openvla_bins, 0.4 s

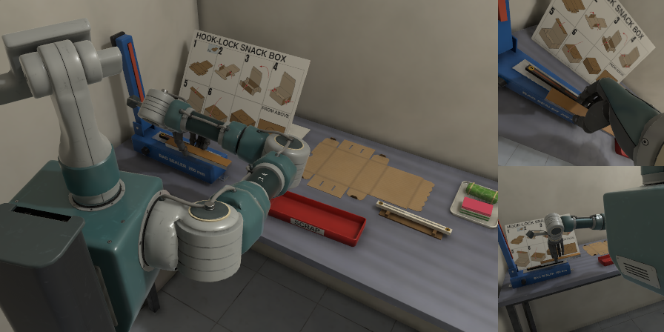R -161 -51 1273, 3 75 66, 54 -56 62, 20, tips 14 27 124, 21 62 126, 4 63 125, -12 63 122, -28 59 109. Camera 860, -1 -78 -63

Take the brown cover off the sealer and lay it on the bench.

160 174 93 128 128 128 14 128 125 129 128 131 129 128 129 128 128 128 128 128 128 128
